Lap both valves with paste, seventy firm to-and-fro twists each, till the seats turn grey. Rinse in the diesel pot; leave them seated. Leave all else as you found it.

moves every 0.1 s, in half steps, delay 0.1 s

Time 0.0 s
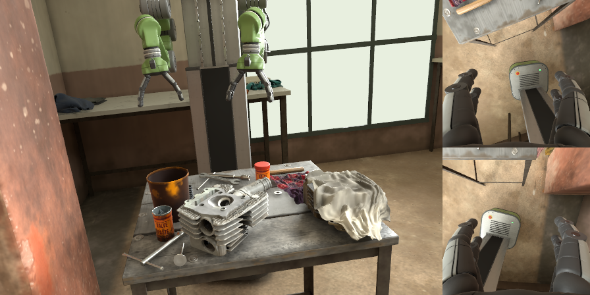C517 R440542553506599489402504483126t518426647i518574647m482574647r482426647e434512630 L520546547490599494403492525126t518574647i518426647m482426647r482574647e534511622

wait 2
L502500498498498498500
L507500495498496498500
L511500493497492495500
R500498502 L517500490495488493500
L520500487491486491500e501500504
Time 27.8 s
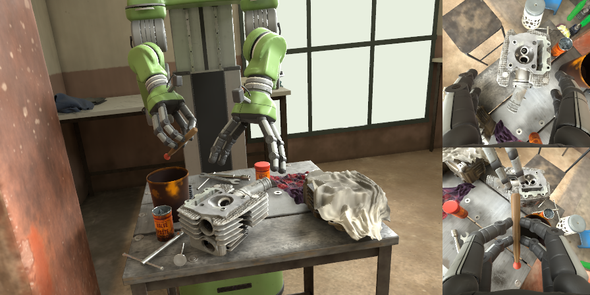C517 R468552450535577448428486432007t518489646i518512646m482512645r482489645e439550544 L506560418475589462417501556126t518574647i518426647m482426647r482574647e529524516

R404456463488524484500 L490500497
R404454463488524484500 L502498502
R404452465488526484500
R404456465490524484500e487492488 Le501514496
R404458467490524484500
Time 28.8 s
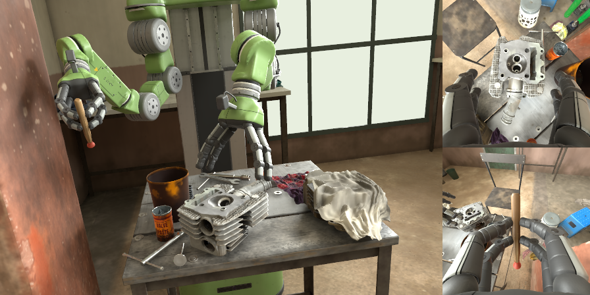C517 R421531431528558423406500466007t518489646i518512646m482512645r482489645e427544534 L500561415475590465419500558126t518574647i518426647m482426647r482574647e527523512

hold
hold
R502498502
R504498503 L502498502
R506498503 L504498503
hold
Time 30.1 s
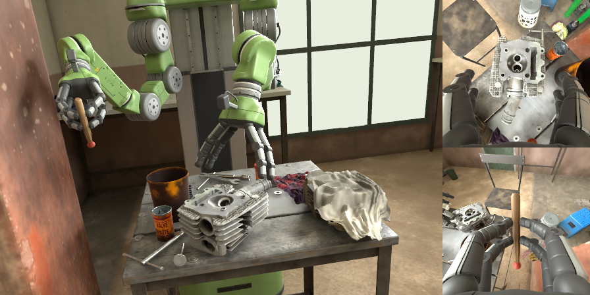C517 R421531431528557423406500466007t518489646i518512646m482512645r482489645e427544534 L501561415475590465419500558126t518579644i518421645m482421645r482579645e527523512

Lt500511490
hold
Lt500500499
hold
L498510498t500495504i500506503m500506503r500493504
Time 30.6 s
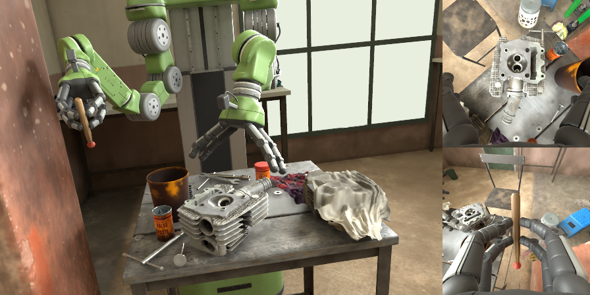C517 R421531431528557423406500466007t518489646i518512646m482512645r482489645e427544534 L501561415475590465419500558126t518600627i518398629m482398629r482602629e527523512

L491532489t500494505i500506504m500506504r500489507
L486548484i500506503m500506503r500494503
L484552484t500496504i500506503m500506503r500495503
L486546486498498500500t500496504i500505503m500505503r500497502
L489536488t500501500i500501501m500501501r500499501
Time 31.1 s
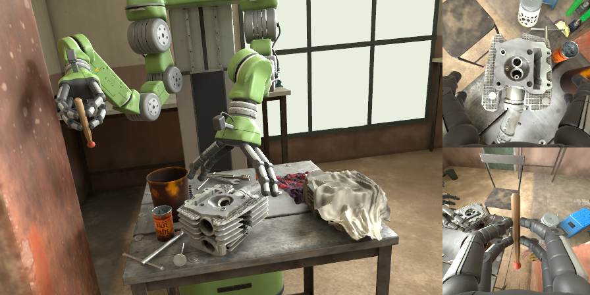C517 R421531431527558423406500466007t518489646i518512646m482512645r482489645e427544534 L497572411475590465419500558126t518594633i518407634m482407634r482593634e526525509

L493530489t500496503i500508505m500508505r500491505
L493526489t500499501i500501501m500501501r500498501
L495522493t500497502r500499500
Ri500463476r500534480 Lr500503498
hold
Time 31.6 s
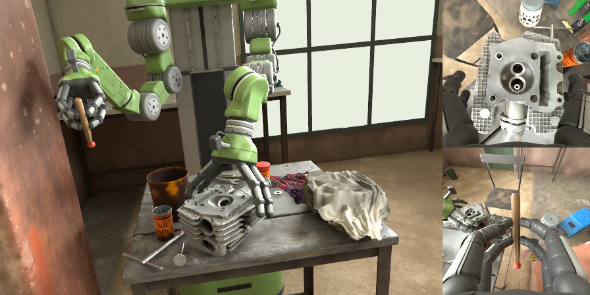C517 R421531431528557423406500466007t518489646i518512646m482512645r482489645e427544534 L495580408475590464418500558126t518591636i518410637m482410637r482589637e524526507

hold
Lt500494504i500506504m500506504r500496503
Lt500489508i500512508m500512508r500490507
Lt500488508i500512508m500512508r500489508
Lt500489507i500512507m500512507r500502499
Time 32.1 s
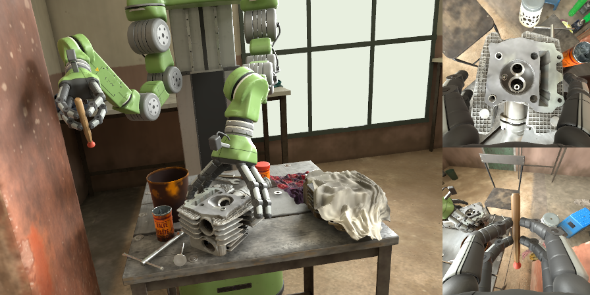C517 R421531431528557423406500466007t518489646i518512646m482512645r482489645e427544534 L495579408475590464418500558126t518583641i518416641m482416641r482587639e524526507

Lt500493503i500512504m500500499
Lt500504497i500512502m500500499
Li500510501
Li500512500m500498499
Lt500490504i500516504m500513505r500484507
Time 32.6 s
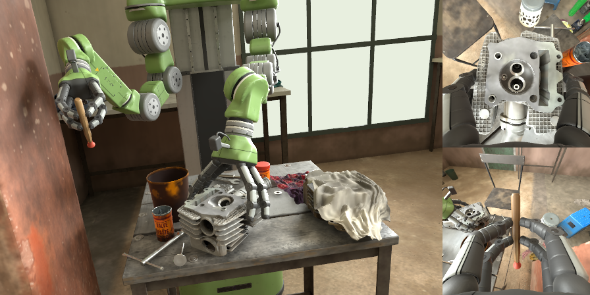C517 R421531431528558423406500466007t518489646i518512646m482512645r482489645e427544534 L495580408475590464418500558126t519582641i518433646m482418642r482589637e524526507

Lt500477508i500533504m500532509r500467512
Lt500467509i500548502m500547509r500453513
Li500551500m500541507
Lt500470507i500552499m500537506r500462509
Li500549500r500464509
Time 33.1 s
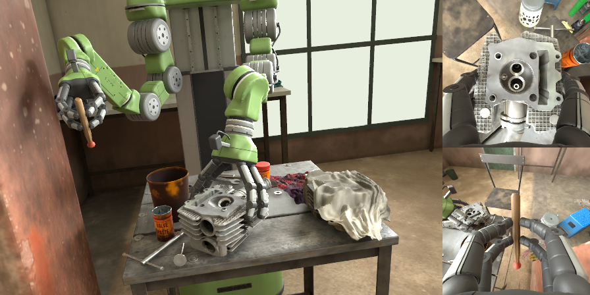C517 R421531431528557423406500466007t518489646i518512646m482512645r482489645e427544534 L495579408475590464418500558126t518578644i518435647m482428644r482579641e524526506

Lr500465509
hold
hold
L511504508498494500500
L521504511498486500500r500467509
L527504512498482500500
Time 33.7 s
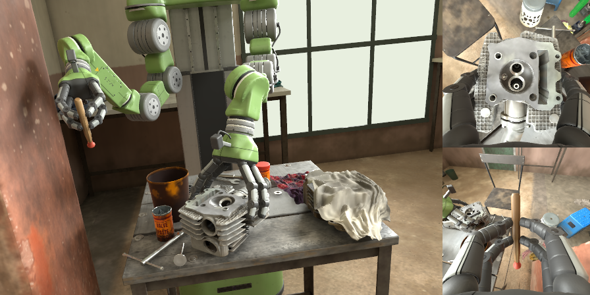C517 R421531431528557423406500466007t518489646i518512646m482512645r482489645e427544534 L496579408476590464416500555126t519578644i518435647m482429645r482578641e524526507

L531506510498482500500
L533508509498482500500i500549500m500533506r500467509
L535508509500482500500i500550499m500532506
L535508509500482498500
L535508509500482498500i500549500r500467509
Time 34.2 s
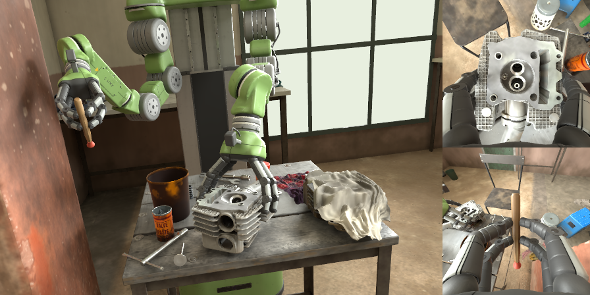C517 R421531431528557423406500466007t518489646i518512646m482512645r482489645e427544534 L502578409482590460408499540126t519579643i518436647m482430645r482579641e526528510

L533508509500482498500
L533508509500482500500
L533508511498482500500
L533508511498484498500t499478507i500537502m500523505r500476508
L523508507500490498500t500492503i500512503m500508503r500492504
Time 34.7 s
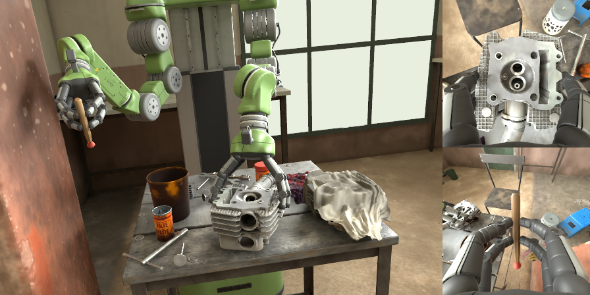C517 R421531431528557423406500466007t518489646i518512646m482512645r482489645e427544534 L509578411489590457403500524126t519579643i518436647m482430645r482579641e527530513

Lt500501500i500499500m500499500r500500501
Lt500501500i500499500r500500501
Lt500501500i500499500m500499501r500499502
Lt500501500i500498501m500499501r500498502
Lt500503498i500493499m500496500r500500502
Lt500506496i500484495m500491497r500501501
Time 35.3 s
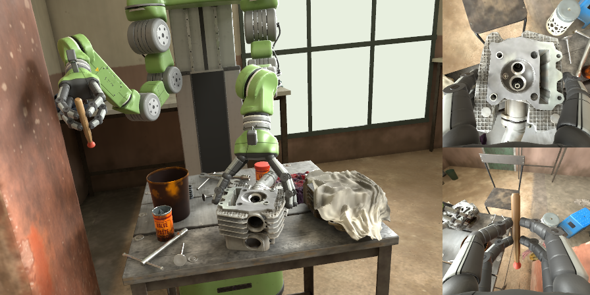C517 R421531431528557423406500466007t518489646i518512646m482512645r482489645e427544534 L511579411491590458402500521126t519583642i518432647m482424644r482586639e528530514

Lt500507494i500482491m500486493r500503499
R502498502 Lt500503497i500487492m500487492r500500499
Lt500499500m500493495r500498500
Li500497498m500500499r500497501
L501494504m500503501r500497501
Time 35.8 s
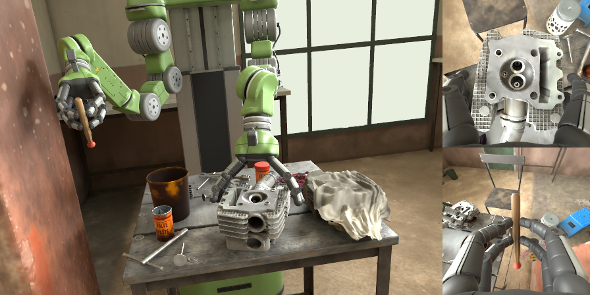C517 R421531431528557423406500466007t518489646i518512646m482512645r482489645e427544534 L512580411491590458402500521126t519589637i518415639m482410637r482589637e528531514

L504472515m500503502r500497502
L507448525
L508436531r500500501
L508440529
L505464519
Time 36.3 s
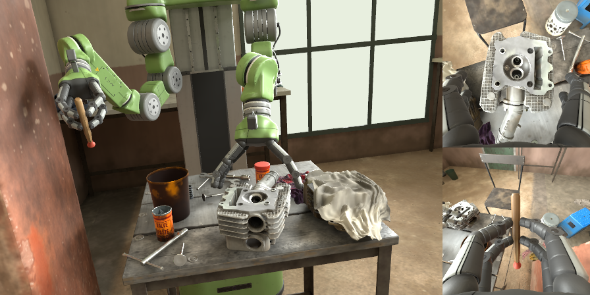C517 R421531431528557423406500466007t518489646i518512646m482512645r482489645e427544534 L512572414491590457402500522126t519587639i518413639m482412638r482586639e528529518

hold
hold
L500498500
hold
Lt500498501i500502501m500502501r500498501
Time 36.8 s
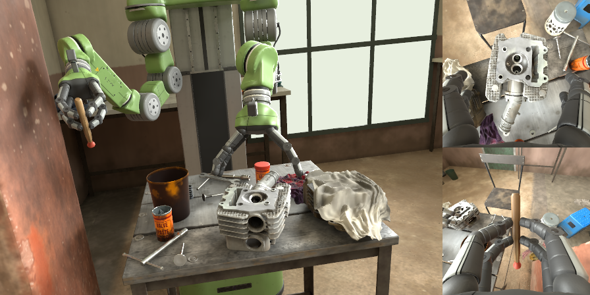C517 R421531431528558423406500466007t518489646i518512646m482512645r482489645e427544534 L513566417491590457402500521126t519587639i518413639m482413639r482587639e528528519

Lt500494504i500506504m500506504r500494504
L502498502t500490506i500510506m500511506r500490506
Lt500489507i500511507m500511507r500489507
Lm500509505r500491505
Li500505503m500505503
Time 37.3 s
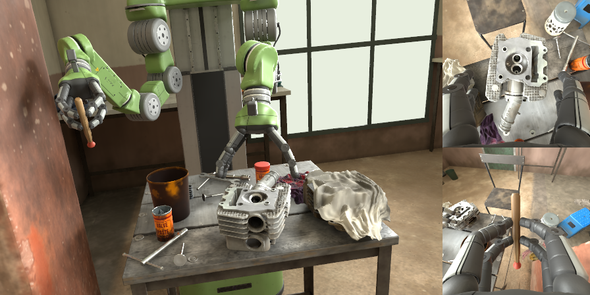C517 R421531431528557423406500466007t518489646i518512646m482512645r482489645e427544534 L513566417491590457402500522126t519578644i518421644m482421644r482579644e528528519

hold
Lr500499500
L500498502t499497500i500503500m500503500r500497500
L496494499t500492500i500509500m500508500r500492500
L491490495498502502500t500489500i500512500m500512500r500488500
L485488492496502501500t500489500i500511500m500511500r500489500
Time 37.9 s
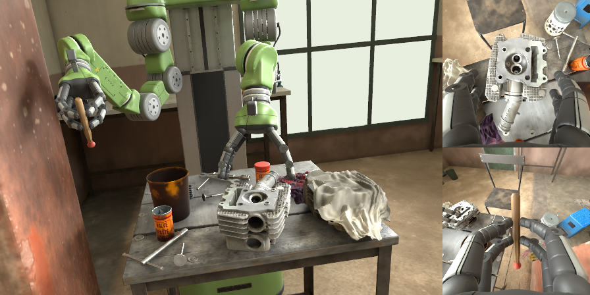C517 R421531431528557423406500466007t518489646i518512646m482512645r482489645e427544534 L513566417491590457402500521126t518571647i518429647m482430647r482571647e528528518

L483486492496502501500t500492500i500511500m500511500r500490500
L481486489496504501500t500494500i500511500m500511500r500489500
L481486489496504501500t500495500i500511500m500511500r500489500
L481486489496504501500t500494500i500511500m500511500r500490500
L481488489496504501500t500493499i500511497m500511496r500489497
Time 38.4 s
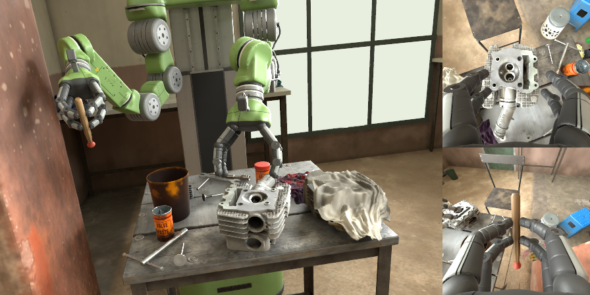C517 R421531431528557423406500466007t518489646i518512646m482512645r482489645e427544534 L508562414488588455403500524094t519557647i518447647m482447647r482553647e527526516

L479490489494504503500t500492500i500511493m500511493r500489494
L479490489t500492499i500512487m500512487r500488488
L479490489496504501500t500491497i500512486m500512487r500488486
L480492487496504501500t500491493i500511490m500511490r500489489
L480492487494504503500t500491490i500510495m500510495r500490494
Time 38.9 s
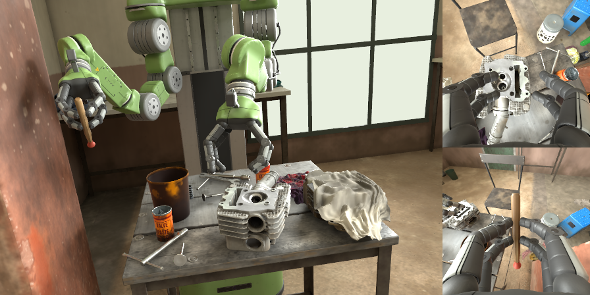C517 R421531431528557423406500466007t518489646i518512646m482512645r482489645e427544534 L502560410486586452404499528063t519545646i518466635m482466635r482535636e525525514

L479494489t500489487i500510498m500509498r500490498
L479494489496504501500t500489490i500512500m500512500r500488500
L480494487494504501500t500491494i500510500m500510500r500489500
L480496487494504503500t500493498i500505500m500505500r500495500
L479498489495504503500t500493500i500504500m500504500r500496500
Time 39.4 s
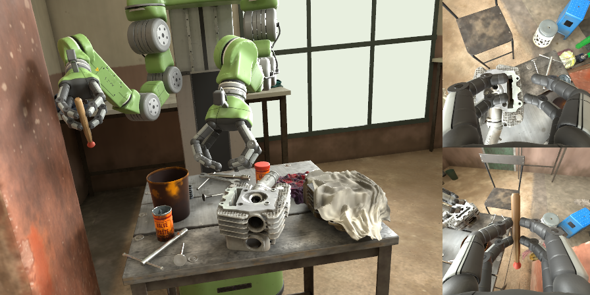C517 R421531431528557423406500466007t518489646i518512646m482512645r482489645e427544534 L496559406483584448405499531031t519529631i518481631m482481631r482519631e522524512

L479500489496504501500t500490500i500502500
L479500489494504501500t500498499i500503499m500503499r500496499
L479500489494504501500t500494496i500511494m500511494r500489494
L480500487494504503500t500497500i500500501m500501500r500500501
L480504487t500496500i500504499m500504499r500497499
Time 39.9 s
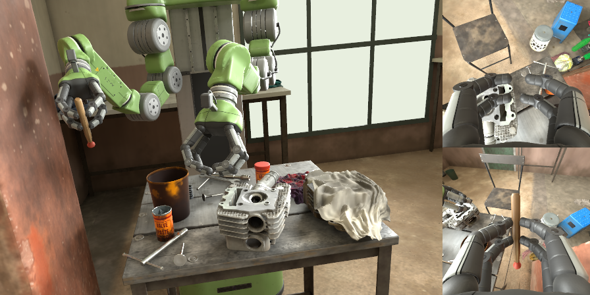C517 R421531431528557423406500466007t518489646i518512646m482512645r482489645e427544534 L489559402479581445406499535017t519520629i518487629m482487629r482513629e520523510

L479504489496504501500t500492498i500507497m500507497r500493497
L479504489494504501500t500498501i500496501m500496502r500504501
L481506489494504503500
L481508489
L481508489496504501500
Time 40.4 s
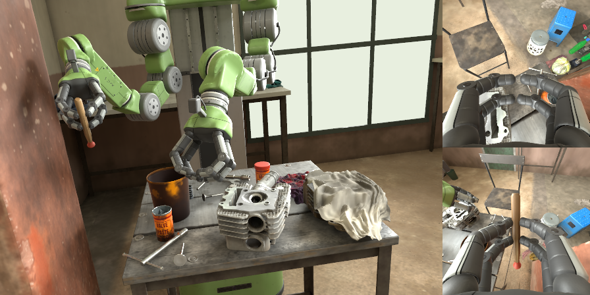C517 R421531431528557423406500466007t518489646i518512646m482512645r482489645e427544534 L484560398476579443407500538006t519513629i518491628m482491628r482509628e518523508

L481506489494504501500
L481510489496504501500
L481510489495504503500
L483510490495502503500
L483510490494502501500
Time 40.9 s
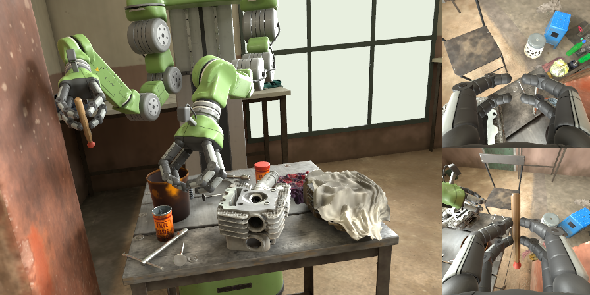C517 R421531431528557423406500466007t518489646i518512646m482512645r482489645e427544534 L477563394473576441409499541014t519515630i518485630m482485631r482515630e516523506

L483512490494504501500
L481512491496504501500
L483512492496502501500
L487510492496502501500
L489508494
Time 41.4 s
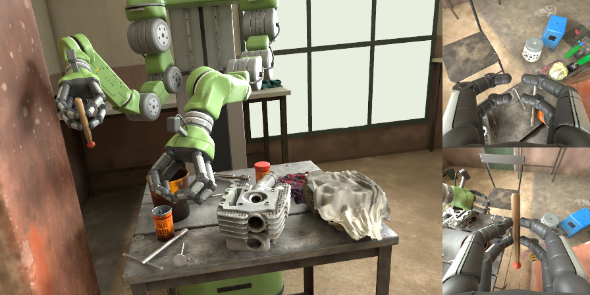C517 R421531431528557423406500466007t518489646i518512646m482512645r482489645e427544534 L472567391470573438410500543014t519515630i518485630m482485631r482515630e514522503

L494504499498502502500
hold
hold
hold
Ri500463475
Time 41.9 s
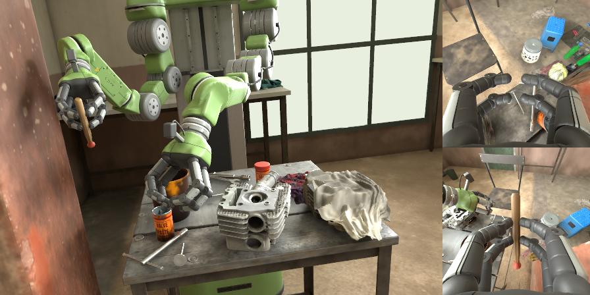C517 R421531431528557423406500466007t518489646i518512646m482512645r482489645e427544534 L471569390469572438411500545014t519515630i518485630m482485631r482515630e513522503

L502498502
R502508502e500510498 L502508502e499514496
R502524502e500526498 L502524502e499530496
R502538502e498542498 L502538502e498540498
R502542502e498546498 L502542502e498542498
R502538502e498540498 L502538502e498540498
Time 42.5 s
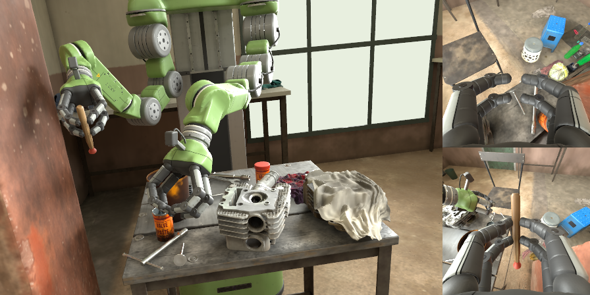C517 R421536431528557423406500466007t518489646i518512646m482512645r482489645e427549534 L471574390469572438411500545014t519515630i518485630m482485631r482515630e514528503

R502524502e498526498 L502524502e498524498
Le498506500
hold
hold
hold
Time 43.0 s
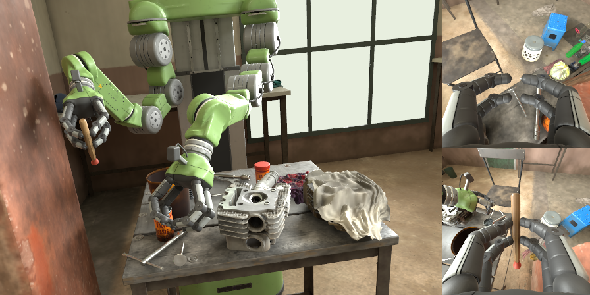C517 R421542431528557423406500466007t518489646i518512646m482512645r482489645e427555534 L471580390469572438411500545014t519515630i518485630m482485631r482515630e514534503

hold
L498516498500498500500
L497534495500496500500
L495542495500496500500
L497540495
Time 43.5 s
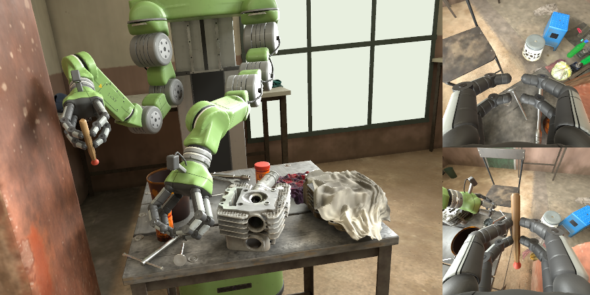C517 R421542431528557423406500466007t518489646i518512646m482512645r482489645e427555534 L470585389470572437410500543014t519515630i518485630m482485631r482515630e513533502

L498538498500498500500
L502534502
L502524502
L502516502
L502504502
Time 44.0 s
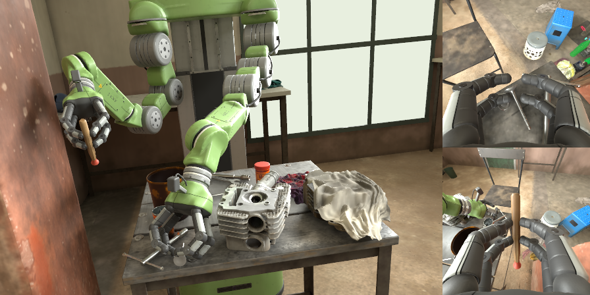C517 R421542431528557423406500466007t518489646i518512646m482512645r482489645e427555534 L469594388471572437409500542014t519515630i518485630m482485631r482515630e511533499

hold
L501500504
hold
Lt500497500i500502500m500503500r500498500
Lt500494500i500505500m500505500r500495500
hold
Lt500496500i500505500m500505500r500495500
Lt500497500i500505500m500505500r500495500
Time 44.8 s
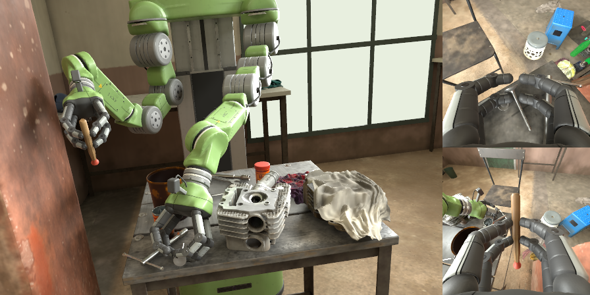C517 R421542431528557423406500466007t518489646i518512646m482512645r482489645e427555534 L469595388471572437409500542006t519510630i518488630m482489630r482512630e511533499

Lt500497500i500505500m500500501r500500501
Lt500496500i500505500m500499500r500501500
Lt500501499i500501499m500502499r500498499
Lt500499498i500503497m500506497r500494497
Lt500500498i500502498m500504498r500496498
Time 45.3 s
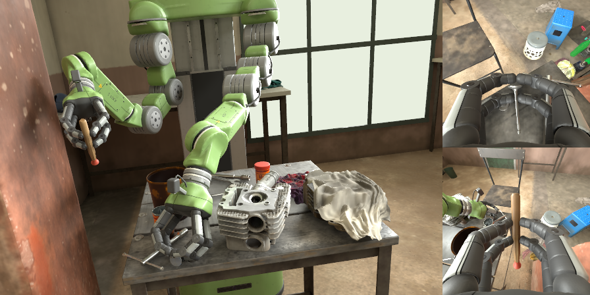C517 R421542431528557423406500466007t518489646i518512646m482512645r482489645e427555534 L469595388471572437409500542000t519507631i518493631m482491630r482510631e511533499

Lt500498499i500503498m500505498r500495498
Lt500499500i500501500m500503499r500497499
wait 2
L502490502i500501499
L501480504
Rr500533481 L503466506t500500499
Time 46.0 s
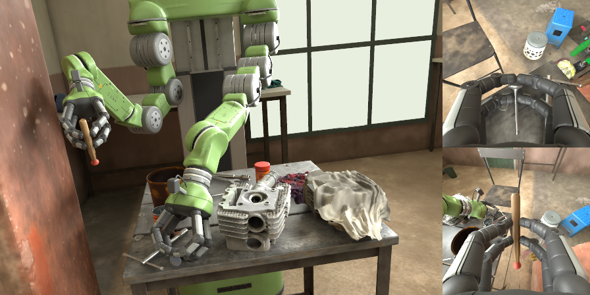C517 R421542431528557423406500466007t518489646i518512646m482512645r482489645e427555534 L469595388471572437409500542000t519507630i518493630m482492630r482509631e511533499

L505456509
L505452509
L505456509t500498499i500503498m500505497r500495497
L503472506t500496498i500506496m500508495r500491495
Lt500495497i500508495m500510494r500489494
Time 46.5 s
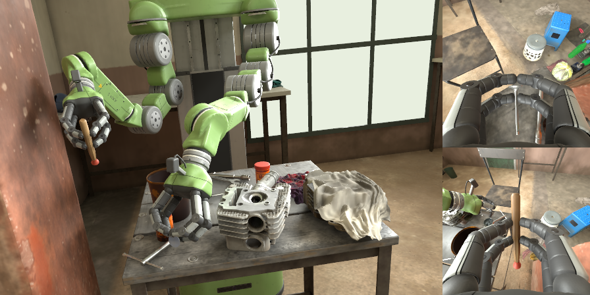C517 R421542431528557423406500466007t518489646i518512646m482512645r482488645e427555534 L470584389471572437409500542000t519507629i518494629m482492630r482509631e512533502

Lt500499500i500502499m500504498r500495498
L502498502t500501500i500500501m500502499r500498499
hold
Lm500503499
Lt500499500
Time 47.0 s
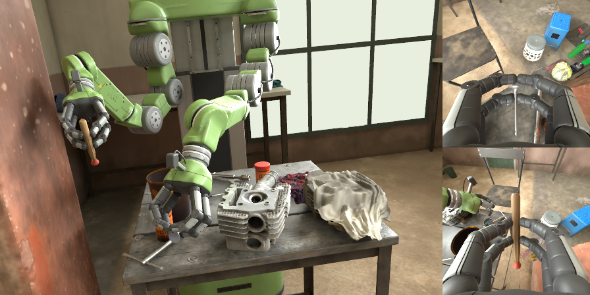C517 R421542431528557423406500466007t518489646i518512646m482512645r482488645e427555534 L470583389471572437409500542000t519508630i518494630m482491630r482509630e512533502

L499496504500502500500t500497498i500504497m500507496r500494496
L489478509497514490500t500494497i500508495m500510494r500490494
L476458515495528475500t500496497i500506496m500509495r500492495
L470452524495546463500t500500501i500500501m500502499r500498499
L474462531494560455500i500500501
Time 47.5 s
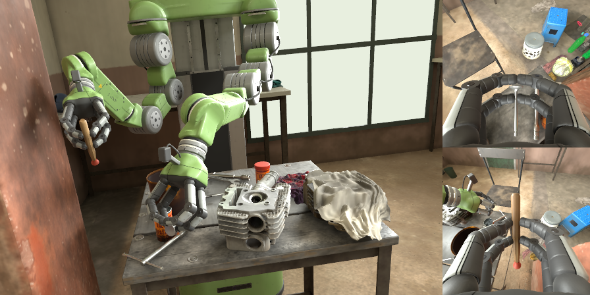C517 R421542431528558423406500466007t518489646i518512646m482512645r482488645e427555534 L467579391471574439415509551000t519506629i518495629m482492630r482508630e511531502

L482472532493566451500t500501500i500499500e486480496
L486480530490568452500t500499499i500501499m500503499r500497499e488484496
L488484531492570455500e491482495
L492484531492572456500t500497498i500504497m500506497r500494497e491478495
Re500496500 L494486531494574457500t500495497i500508495m500510494r500490494e491482493
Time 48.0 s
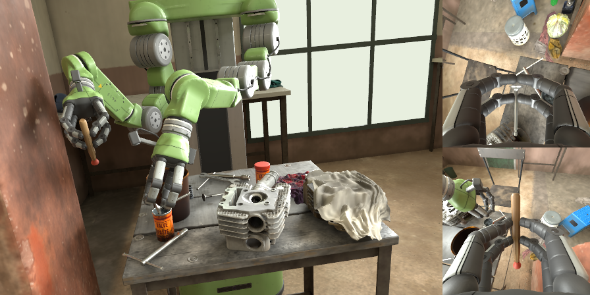C517 R421542431528557423406500466007t518489646i518512646m482512645r482488645e427555534 L462572399472582451470541586000t519508630i518494630m482492630r482509630e508526501

L494488531494574459500t500498499i500503498m500505497r500495497e491482495
L496488530493574463500t500500501i500500501m500502499r500498499e492482497
L498488530493576465500m500502499e492482497
L500490530493576465500e492484497
L502490531493576465500t500499499i500501499r500497499e490484497
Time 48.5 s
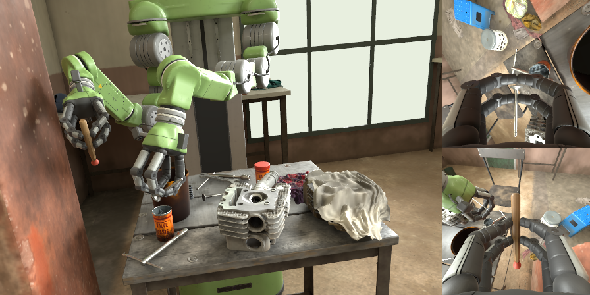C517 R421542431528557423406500466007t518489646i518512646m482512645r482488645e427555535 L460569407474590464548544576000t519507630i518494630m482492630r482509630e506522500

L502496529494576469500e493486495
Re498498498 L504502527496576471500t500497498i500504497m500506497r500494497e493492493
L503512519497554479500t500500499i500501500m500503499r500497499
L503520508497524492500i500501500
L503516505500506498500
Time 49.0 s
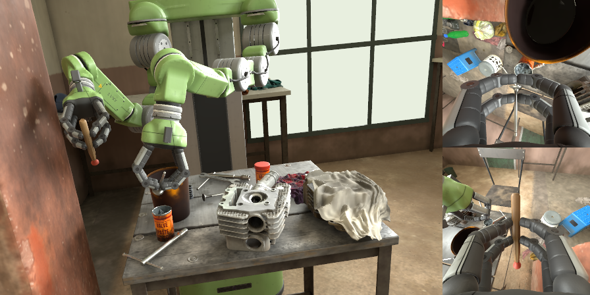C517 R421542431528557423406500466007t518489646i518512646m482512645r482488645e427554535 L460570413479594474593527525000t519507630i518494629m482492630r482508630e504521500

Lt500499500
L502498502500500500500t500497499i500504498m500506497r500494497
Lt500495497i500508495m500510494r500490494
Lt500496498i500506497m500508496r500492496
Lt499500500i500500499m500502499r500498499
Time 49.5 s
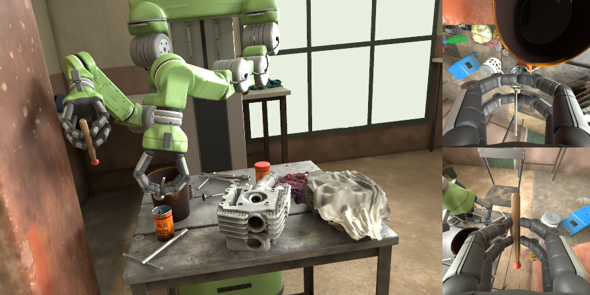C517 R421542431528557423406500466007t518489646i518512646m482512645r482488645e427554535 L460572414480595475594526522000t519507630i518495629m482492630r482508630e504522500

Li500499500m500502499
L501504506499510494500
L501510508500522486500t500499500i500501500
L501512508500526482500t501499499i500502499m500504498r500496498
L501512510500526484500t501496498i500506497m500508496r500492496
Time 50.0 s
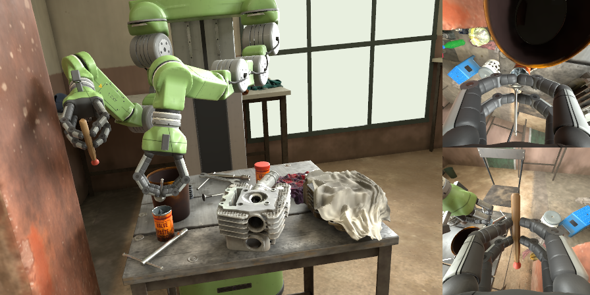C517 R421542431528557423406500466007t518489646i518512646m482512645r482488645e427554535 L460574414482596477597521515000t518507630i518493629m482492631r482509630e503521499

L501514510500528484500t500496497i500507496m500508495r500492495
L501512508500526484500t500500499i500501500m500503499r500497499
L503518506500516488500t500501500m500502499r500498499
L501526506
L501522504t500499500
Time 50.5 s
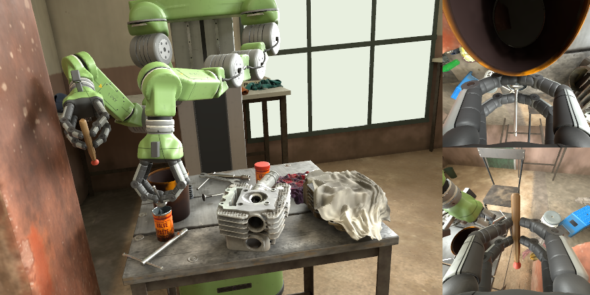C517 R421542431528557423406500466007t518489646i518512646m482512645r482488645e427554535 L460578416492598480599507493000t518508630i518494629m482492631r482508630e500518498

L502512502m500503498
Lt500497498i500504497m500506496r500494496
L501498504t500499499i500501499m500503498r500497498
L501474504
L501454504
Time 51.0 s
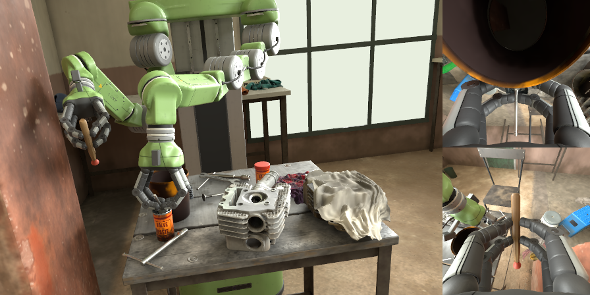C517 R421542431528557423406500466007t518489646i518512646m482512645r482488645e427554535 L460582416492598480599507492000t519507629i518494629m482492630r482508630e500519498

L502462502t500499500
hold
hold
hold
L503496505
